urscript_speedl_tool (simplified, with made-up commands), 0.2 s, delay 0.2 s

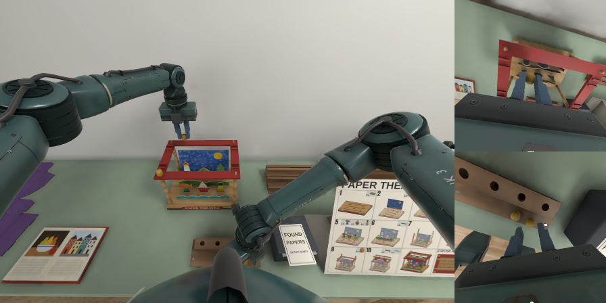R 54 570 179, 0 100 0, 83 0 56, 30. L -158 372 512, 0 100 1, 100 0 1, 19. Base. Head 0 41. Camera 625, 0 66 75, 100 0 0

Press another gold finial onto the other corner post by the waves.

right: speedl(in_tool([0.001, -0.004, 0.068, 0.00, 0.01, -0.20]), a=5)
right: rq_move(185)
left: speedl(in_tool([0.000, 0.000, 0.000, 0.00, 0.00, 0.00]), a=5)
left: rq_move(255)
set_base([0.000, 0.000, 0.00])
set_head([0.00, 0.00])
